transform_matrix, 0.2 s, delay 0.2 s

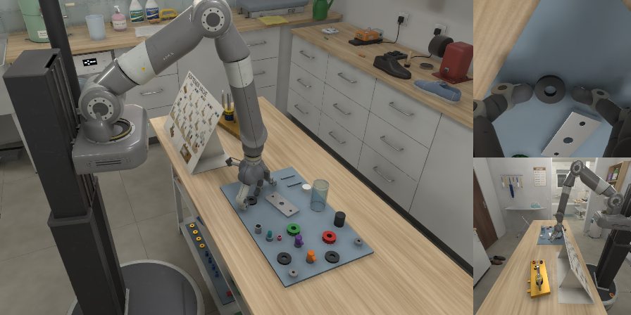R 500 -13 15, 0 0 -100, 66 75 0, 51, tips 0 -39 160, 30 124 157, 0 36 162, -30 121 160. Base. Camera 268 -1061 936, 14 81 -57, 99 -17 0
matrix: -0.754 0.657 -0.001 0.500 0.657 0.754 0.000 -0.013 0.000 -0.001 -1.000 0.015; gripper: 0.051; thumb: 0.000 -0.039 0.160; index: 0.030 0.124 0.157; middle: 0.000 0.036 0.162; ring: -0.030 0.121 0.160
base: 0.000 0.000 0.000

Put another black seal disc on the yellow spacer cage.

matrix: -0.754 0.657 -0.002 0.499 0.657 0.754 0.001 -0.012 0.002 -0.001 -1.000 0.013; gripper: 0.040; thumb: 0.000 -0.034 0.158; middle: 0.000 0.028 0.160; ring: -0.030 0.125 0.157
